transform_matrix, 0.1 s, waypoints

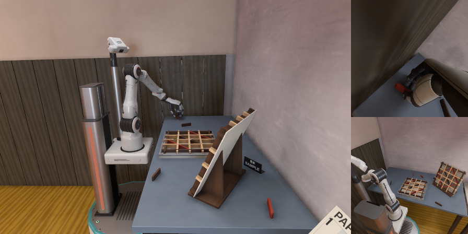R 370 474 34, 16 3 -99, 96 21 16, 13, tips 22 49 177, 34 83 178, 8 84 178, -14 58 94, -30 56 85. Base. Camera 428 -1278 554, -4 96 -29, 100 3 -3
matrix: -0.212 0.965 0.156 0.370 0.977 0.209 0.032 0.474 -0.002 0.159 -0.987 0.034; gripper: 0.013; thumb: 0.022 0.049 0.177; index: 0.034 0.083 0.178; middle: 0.008 0.084 0.178; ring: -0.014 0.058 0.094; little: -0.030 0.056 0.085
base: 0.000 0.000 0.000

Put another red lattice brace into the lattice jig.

matrix: -0.214 0.965 0.154 0.369 0.977 0.211 0.035 0.475 0.001 0.158 -0.987 0.028; gripper: 0.014; thumb: 0.021 0.048 0.177; middle: 0.008 0.083 0.178; ring: -0.014 0.058 0.093
